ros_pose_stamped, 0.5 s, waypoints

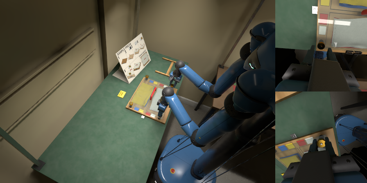R 432 -280 49, 0 -1 -100, -100 -1 0, 27. L 384 63 80, -2 0 -100, 4 -100 0, 43. Base. Camera 265 770 1069, 28 -59 -75, -85 -52 9
right_pose: {position: {x: 0.4320, y: -0.2798, z: 0.0486}, orientation: {x: 0.712, y: -0.702, z: 0.002, w: 0.003}}
right_gripper: {position: 0.0274}
left_pose: {position: {x: 0.3842, y: 0.0629, z: 0.0802}, orientation: {x: -1.000, y: -0.018, z: 0.009, w: 0.001}}
left_gripper: {position: 0.0434}
base: {forward: 0.0000, left: 0.0000, turn_left: 0.000}

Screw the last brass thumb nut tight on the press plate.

right_pose: {position: {x: 0.4302, y: -0.2787, z: 0.0492}, orientation: {x: 0.407, y: -0.913, z: 0.004, w: -0.001}}
right_gripper: {position: 0.0210}
left_pose: {position: {x: 0.3841, y: 0.0630, z: 0.0804}, orientation: {x: -1.000, y: -0.019, z: 0.008, w: 0.000}}
base: {forward: -0.0002, left: 0.0001, turn_left: 0.000}
